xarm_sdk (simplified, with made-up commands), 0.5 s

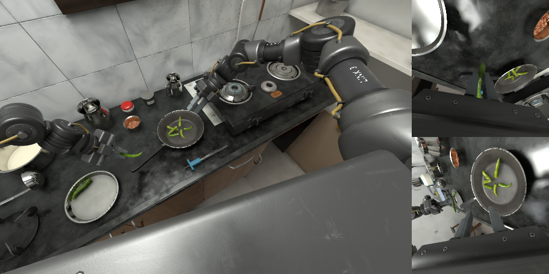R 576 -105 160, -17 72 -67, 15 -65 -74, 36. L 471 208 119, 7 -40 -91, 76 -57 31, 11. Base. Head -17 58. Camera 116 -20 681, 51 -16 -85, -29 -96 0
right.set_servo_cartesian([576.3, -105.5, 160.4, -131.9, -0.1, 13.2])
right.set_gripper_position(281)
left.set_servo_cartesian([471.3, 208.0, 118.6, 161.4, 15.4, 48.2])
left.set_gripper_position(89)
base.move(0.0, 0.0, 0.0)
head.move(-17.0, 58.0)

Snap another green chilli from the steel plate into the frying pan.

right.set_servo_cartesian([576.4, -105.8, 160.3, -131.9, -0.1, 13.2])
left.set_servo_cartesian([521.9, 91.7, 120.4, 161.7, 32.8, 69.4])
left.set_gripper_position(73)
base.move(0.2, 0.0, 0.0)
